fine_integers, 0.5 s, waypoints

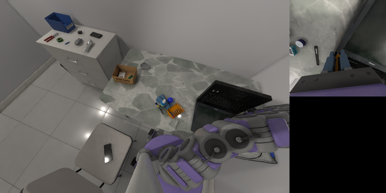R 603 -351 59, 22 3 -97, -71 69 -14, 19. Base. Camera 25 173 797, 38 24 -89, 54 -84 0
60277,-35103,5914,-11545,26818,-830,1930,0,0,0

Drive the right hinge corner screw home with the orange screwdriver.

60309,-35268,5703,-13853,25433,-1264,0,-2,-1,2
